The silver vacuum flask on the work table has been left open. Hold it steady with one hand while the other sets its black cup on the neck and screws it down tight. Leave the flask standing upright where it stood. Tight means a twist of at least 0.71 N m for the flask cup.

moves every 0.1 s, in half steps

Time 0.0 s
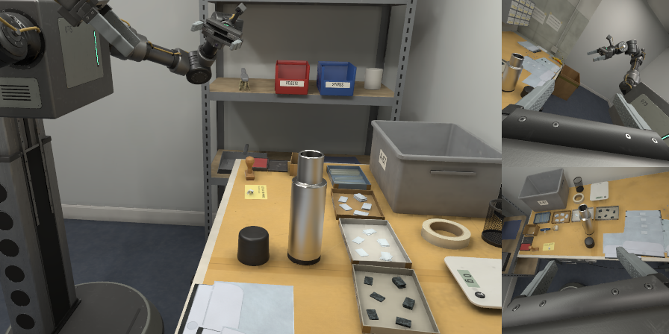C521 R449511440567573514516505401110e349451400 L475511548480507402409461515110e451545652

hold
R500502500 L500502500
R500510500e500512500 L500512500e500512500
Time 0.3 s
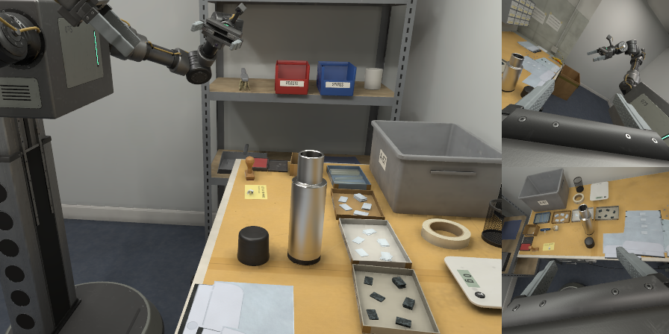C521 R449511440567573514516505401110e349451400 L475511548480507402409461515110e451545652

R500524500e500524500 L500524500e500524500
R500536500e499538502 L500536500e500536500
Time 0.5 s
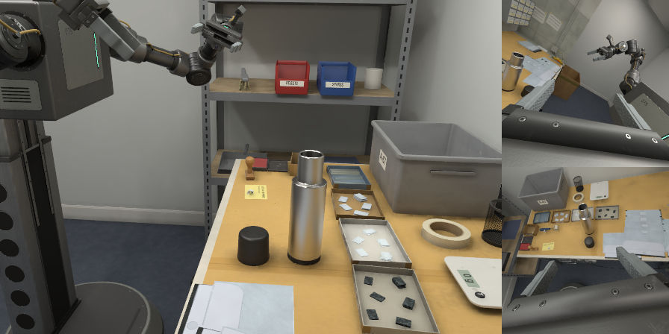C521 R449514440567573514516505401110e349453399 L475514548480507402409461515110e451547652

R500544500e500544500 L500544500e500544500
R500554500e503548497 L500554500e498550501
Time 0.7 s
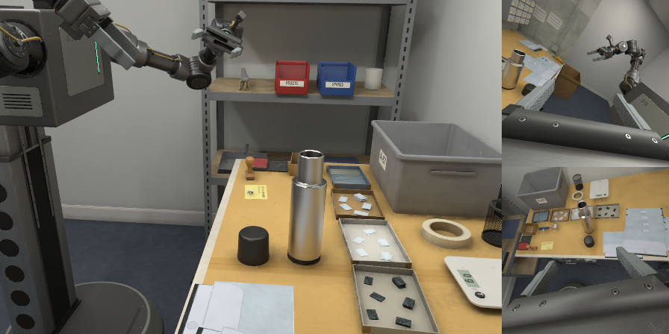C521 R450518440567573514516505401110e349457399 L475518548480507402409460515110e451551652

R500556500e505548495 L500556500e496552501
R500552500e503546497 L500552500e498548501
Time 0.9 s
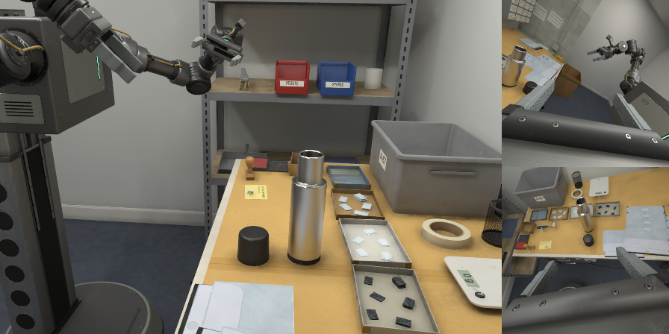C521 R450524440567573514516505401110e350462399 L475524548480507402409461515110e450556652

R500544500e500546500 L500544500e500546500
R500544500e498546501 L500544500e500546500
